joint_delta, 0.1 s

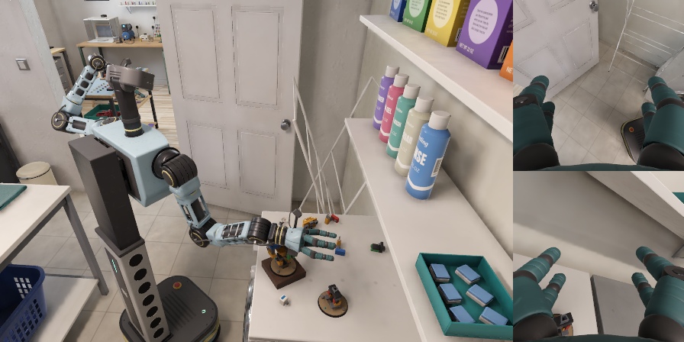R joints 6 4 81 121 27 -42 35, 228 -744 256, 45 -89 -2, -78 -40 47, 88, tips 19 -52 131, 19 52 131, -19 52 131, -19 -52 131. L joints 103 116 -48 121 -60 90 -93, 318 416 457, 71 -22 -66, -31 -95 -2, 112, tips 19 66 131, 19 -66 131, -19 -66 131, -19 66 131. Torso joints 736. Base. Camera -407 -1055 958, 61 58 -54, 69 -73 -1

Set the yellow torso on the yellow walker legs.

R751432397583069370618501t500500500i500500500m500500500r500500500 L500500499499501500499500 B500500500
